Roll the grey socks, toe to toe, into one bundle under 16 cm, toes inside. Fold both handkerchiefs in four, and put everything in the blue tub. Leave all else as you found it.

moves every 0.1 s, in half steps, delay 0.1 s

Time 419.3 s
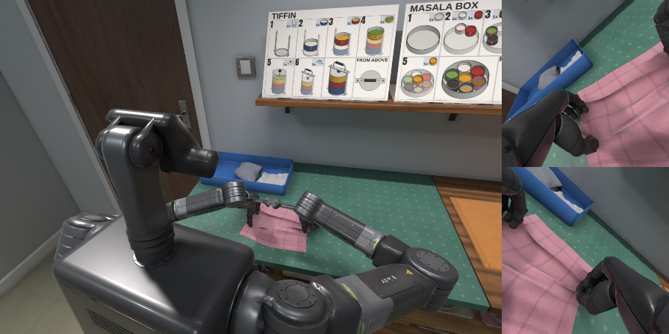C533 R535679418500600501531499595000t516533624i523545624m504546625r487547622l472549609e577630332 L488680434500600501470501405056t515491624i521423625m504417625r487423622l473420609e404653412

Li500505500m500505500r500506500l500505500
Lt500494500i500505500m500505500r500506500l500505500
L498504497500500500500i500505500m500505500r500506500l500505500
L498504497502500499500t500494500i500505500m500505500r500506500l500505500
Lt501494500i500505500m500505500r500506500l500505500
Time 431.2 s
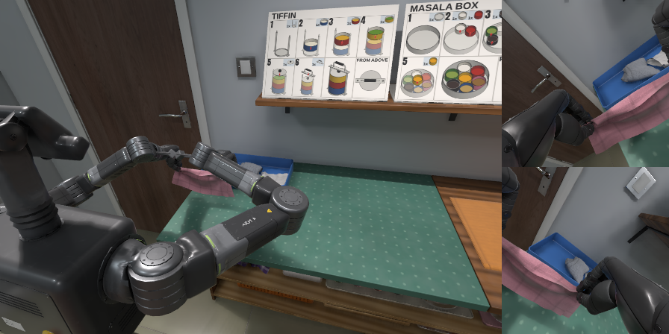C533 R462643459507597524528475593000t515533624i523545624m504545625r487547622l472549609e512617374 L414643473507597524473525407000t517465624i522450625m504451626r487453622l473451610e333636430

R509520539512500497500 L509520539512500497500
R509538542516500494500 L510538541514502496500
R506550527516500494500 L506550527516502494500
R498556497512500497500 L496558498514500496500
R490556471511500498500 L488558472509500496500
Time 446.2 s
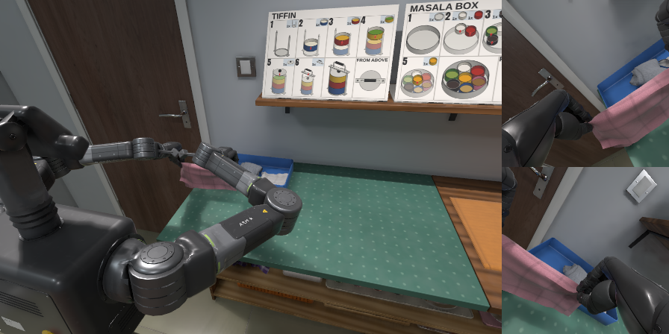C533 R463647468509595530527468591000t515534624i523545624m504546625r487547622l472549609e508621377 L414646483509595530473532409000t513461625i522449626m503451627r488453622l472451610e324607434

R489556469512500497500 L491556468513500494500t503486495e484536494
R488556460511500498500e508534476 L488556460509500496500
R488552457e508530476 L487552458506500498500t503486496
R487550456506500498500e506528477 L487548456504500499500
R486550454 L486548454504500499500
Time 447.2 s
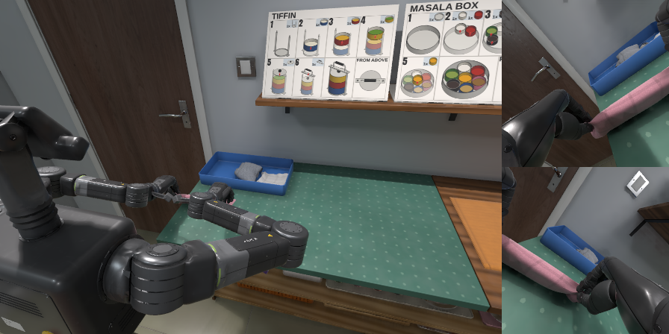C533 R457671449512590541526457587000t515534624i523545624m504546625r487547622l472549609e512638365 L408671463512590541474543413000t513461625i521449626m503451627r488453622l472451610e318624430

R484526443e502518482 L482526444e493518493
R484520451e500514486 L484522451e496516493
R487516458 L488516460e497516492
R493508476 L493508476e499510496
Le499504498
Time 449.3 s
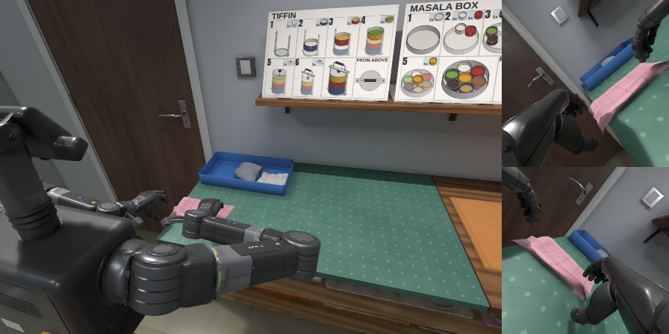C533 R448672428504594535503465594064t515506624i521584625m504584626r487585622l472587609e518636356 L398674445526588541455548425055t515488625i521418626m504419626r488417622l472415609e299623421

R470488513486464486500 L491496518502530492500
R468490517486464483500 L493500522500530493500
R469490518486466483500 L497500524500530493500
R469492518486466483500 L496500527502530492500
R469492518486466483500 L497502524502530492500
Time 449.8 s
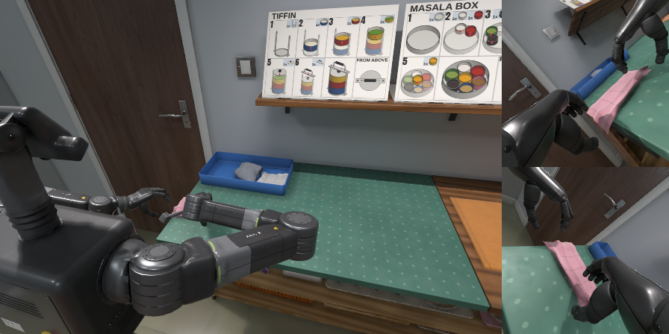C533 R441670431507597525470478593061t515509624i521584625m504584626r487585622l472587609e517627364 L396674449540585533439552440055t515488625i521418626m504419626r488418622l472415609e288619413

R469492518488464482500 L497502524502530492500
R469492518488464482500 L497502524502530492500
R469490518486466483500 L498500526500530493500
R469490518486466483500 L497502524500530493500
R469492518486466483500e463460546 L498502526500530493500
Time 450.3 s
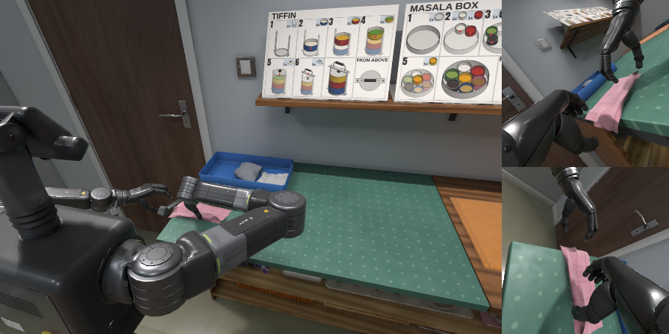C533 R433669436516597517442496581061t515509624i521584625m504584626r487585622l472587609e511619375 L396674455553582522430557458055t515488625i521418626m504419626r488418622l472415609e285622409

R469492518486464483500 L495506525500530493500
R469492518486466483500 L498500526502530492500e523560495
R468492517488466482500 L498500526502530492500e529550505
R469492518488466482500 L499500524503528493500e535538513
R469490518486464483500 L500500526503528493500
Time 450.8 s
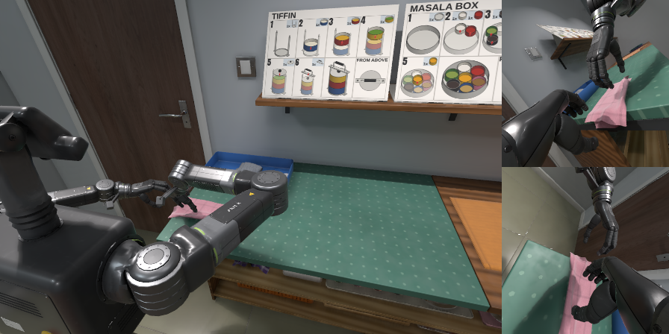C533 R426668440527595512422515560061t515509624i521584625m504584626r487585622l472587609e502610386 L395676462562578508425562477055t515488625i521418626m504419626r488418622l472415609e289637407

R471494517486464483500 L499502524500530493500
R471494514487466484500 L499502524500530493500
R473494513488470486500 L499500524501528494500
R476492511489474488500 L500498519501522494500
R482494509492478488500 L500498514502518496500
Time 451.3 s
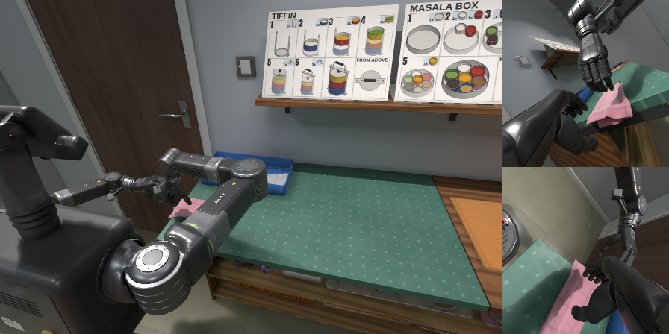C533 R419666445537592510412531535061t515509624i521584625m504584626r487585622l472587609e489606394 L395676467566575494425566494055t515488625i521418626m504419626r488418622l472415609e300642413

R487494506494484492500 L501498509501512497500
hold
L502498499500502500500
L501498497
hold
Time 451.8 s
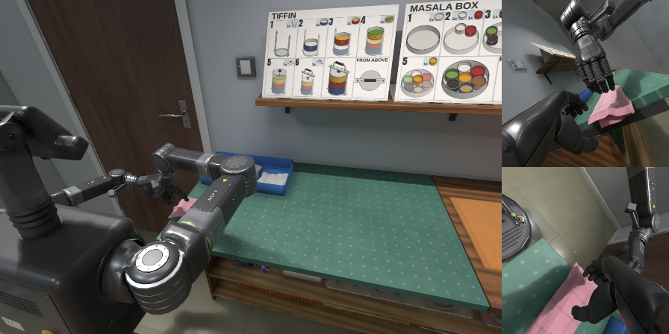C533 R416665447542590511410539521061t515509624i521584625m504584626r487585622l472587609e483606397 L394676470567573487427568503055t515488625i521418626m504419626r488418622l472415609e305643417

hold
hold
L502498496
R503498498
hold
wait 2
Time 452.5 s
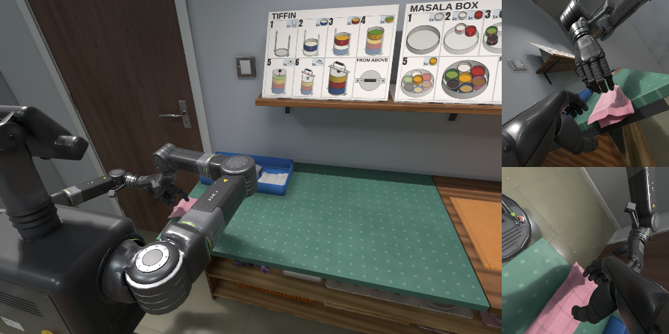C533 R416665447542590511410539521061t515509624i521584625m504584626r487585622l472587609e483606397 L395677470567573487427568503055t515488625i521418626m504419626r488418622l472415609e305643417

R484508498500498493500t500498500i500502500m500503499r500503500l500502500 L509504496500502500500t500503500i500497500m500497500r500498500l500498500
R466516499498496487500t500492500i500508500m500508499r500508500l500506499 L520510494499504498500t500508500i500492500m500491500r500492500l501495500
R452520500495496482500t500491500i500510500m500509500r500510500l500507498 L526514492501506497500t500510500i500490500m500490500r500490500l501493499
R453520502495496482500t500493500i500507500l500506498 L524514493501504497500
R458526502497496485500 L526514492501504497500l499496499
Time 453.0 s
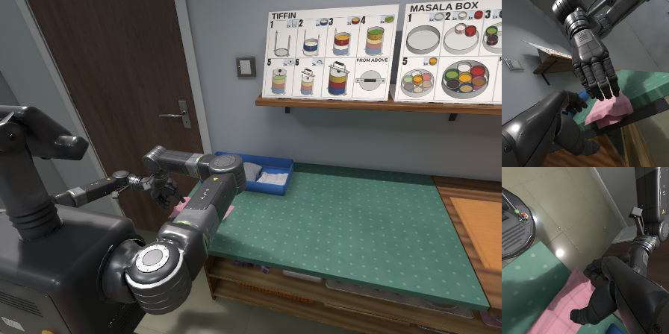C533 R410669447549586510414547518076t515501624i521593625m504593625r487593622l472594608e475606400 L398679469568572485428569505072t515496625i521410626m504410626r488409622l473409608e308644417

R466532499498496487500e441532513 L529516490501504497500l499497499
R476538499499496491500e458548506 L536518488
R487542499e472556502 L539518486
R499544498501500497500e488546496 L541516485
R507542496e498546494 L541514485
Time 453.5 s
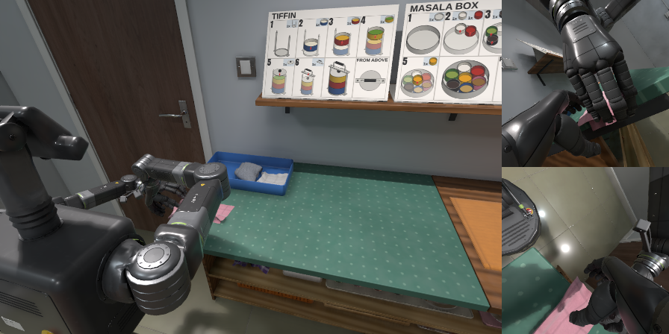C533 R403678448556582510418555515080t515499624i521594625m504594625r487595622l472596607e463614403 L406684467569571484429570507076t515499625i521408626m504408626r488407622l472406607e314648418

R519534490e515544490 L539510486500500500500
R534524487 L537506487
R539512486 L533500488
R537508487 L528500488
R522504490
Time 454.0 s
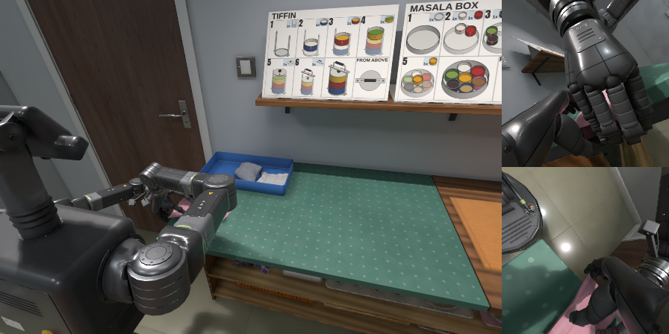C533 R408684446557582510418555516080t515499624i521594625m504594625r487595622l472596607e467622401 L414686465569571484429570506076t515499625i521408626m504408626r488407622l472406607e319650419

hold
hold
L502496499
hold
hold
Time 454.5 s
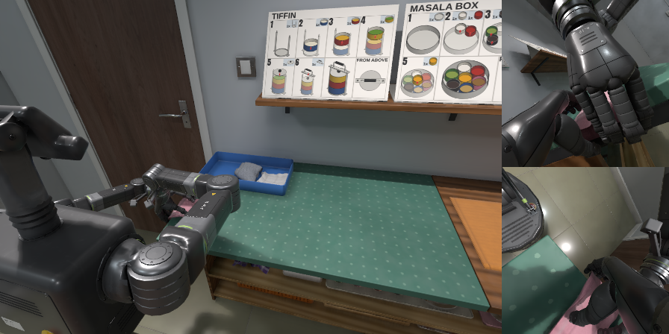C533 R411685445557582510418555516080t515499624i521594625m504594625r487595622l472596607e470622400 L416686464569571484429570506076t515499625i521408626m504408626r488407622l472406607e320650419

R500496500t500504500i500497500m500497500r500498500l500498501 L501496497i500502500m500503500r500502500l500502501
R498494501t500506500i500495500m500495500r500496500l500496502 Lt500497500i500504500m500505500r500505500l500504502
R496494501t500506500i500495500r500496500 L497494499i500504500l500504502
R496494498t500506500i500495500m500495500r500496500l500496501 L497494499i500504500m500505500r500505500l500504501
R497494499t500506500i500495500m500495500r500495500l500495501 L497492499t500498500i500504500m500505500r500505500l500505500
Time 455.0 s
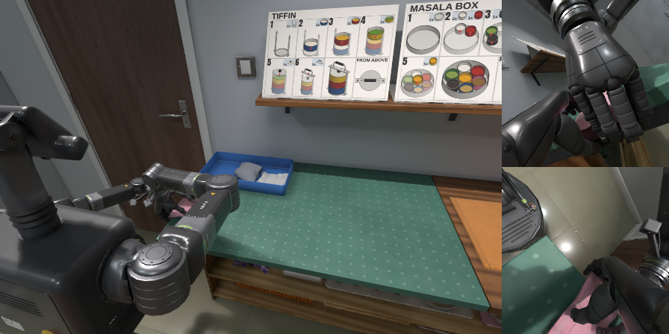C533 R410685445557582510418555516069t515505624i521589625m504589625r487591622l472592608e469622400 L416686464569571484429570507069t515496625i521412626m504413626r488412622l472410609e320650419

R497494499t500505500i500495500m500495500l500493501 L496492498t500497500i500504500m500505500r500505500l500503500
R496496501t500505500i500495500m500495500r500495500l500493500 L496492501i500504500m500505500r500505500l500499499
R494496499t500505500i500495500m500495500r500495500l500495500 L496494501t500497500i500505500m500505500r500505500l499497498
R496494501i500495500m500495500r500495500l500495500 L497494499t500497500i500505500m500505500r500505500l499497498
R497494499t500504500i500495500m500495500r500495500l500494500 L496494498i500505500m500506500r500505500l499495498
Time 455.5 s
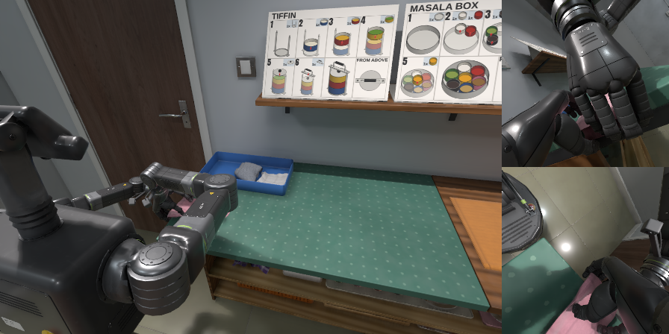C533 R409684446557582510418555516053t515513624i521581625m504581626r487584622l472582609e468622400 L414684464569571484429570507058t515493625i521419626m504421626r488420622l473418611e319649419

R497494499t500504500i500495500m500495500r500495500 L496494498t500497500i500505500m500506500r500505500l499492498
R496494498t500504500i500495500m500495500r500495500l500495500 L497494499t500497500i500505500m500506500r500505500
R494494499t500504500i500495500m500495500r500495500l500495500 L497494499t500496500i500505500m500506500r500505500
Rt500504500i500495500m500494500r500495500l500495500 L497492499t500496500i500506500m500506500r500505500
R497496499t500504500i500495500m500494500r500495500l500495500 L496492498t500495500i500506500m500506500r500505500
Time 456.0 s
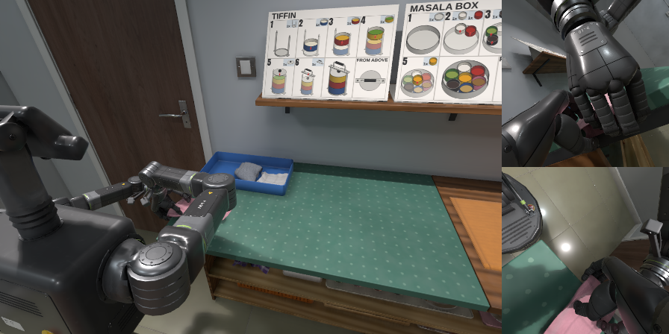C533 R408683446557582510418555516041t515518624i521574625m504574626r487577622l472574609e467621401 L414684465569571484429570506046t515489625i521426626m504429626r488427622l472410609e318649419

R497494499t500504500i500495500m500494500r500494500l500495500 L496492498t500495500i500506500m500506500r500505500
R496494501t500504500i500495500m500494500r500494500l500495500 L497494499t500495500i500506500m500506500r500505500
R496494501t500504500i500495500m500494500r500494500l500495500 L497494499t500494500i500506500m500506500r500505500
R496494501t500504500i500495500m500494500r500494500l500495500 L496494501t500494500i500506500m500506500r500505500
R496494501t500504500i500495500m500494500r500494500l500495500 L494494499t500494500i500506500m500507500r500505500
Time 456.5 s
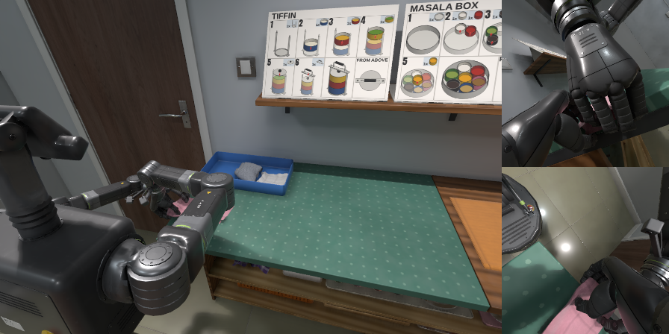C533 R407682446557582510418555516026t515524624i521566625m504564626r487567622l472566609e466621401 L412682465569571484429570507028t515481625i521436626m504438626r488436622l472410609e317648419

R496494498t500504500i500495500m500494500r500494500l500495500 L494494499t500494500i500506500m500507499r500505500
R496494498t500505500i500495500m500494500r500494500l500495500 L496494498t500494500i500506500m500508499r500505500
R496494498t500505500i500495500m500494499r500494500l500495500 L497496499t500493499i500506499m500508498r500505500
R496496501t500505500i500495500m500494499r500494500l500495500 L497496499t500494499i500507499m500508498r500506500
R497496499t500505500i500495500m500494500r500494500l500495500 L496496501t500495500i500506500m500504499r500506500
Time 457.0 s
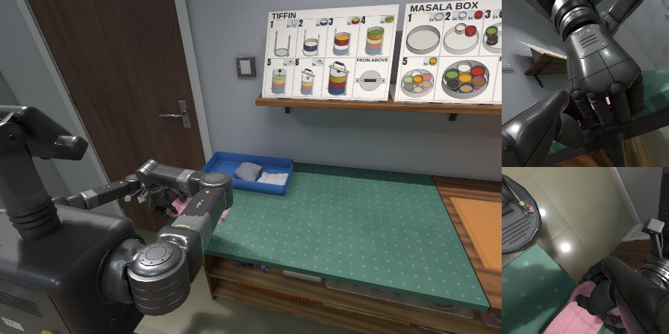C533 R406682447557582510418555516011t515531624i521558626m504554625r487557622l472558609e464621401 L411681465569571484429570507011t515471624i521445625m504445627r488443622l472410609e316648419

R497496499t500505500i500494500m500495500r500494500l500495500 L496496501t500496500m501503498r500506500
Rt500505500i500494500m500495500r500494500l500495500 L497496499t500496500i500505499r500506500
R502496499t500506500i500494499r500494499l500495500 Lt500495500r500505500
R502496499t500507500 Lt500494500
Rt500505499 L501496497t500493500
